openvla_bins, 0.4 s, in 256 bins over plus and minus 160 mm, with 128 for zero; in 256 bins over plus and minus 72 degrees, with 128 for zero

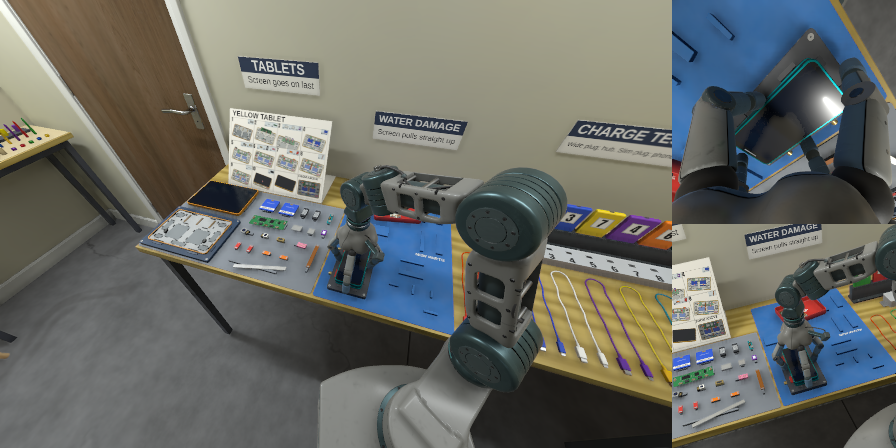R 56 109 731, 0 70 72, -96 -21 21, 73, tips 0 -45 157, 98 0 156, 0 46 158, -98 0 155. Base. Camera 633, 0 -70 -72

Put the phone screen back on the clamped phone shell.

128 129 130 128 128 128 118 128 118 130 128 128 128 128 144 131 128 128 128 128 128 128
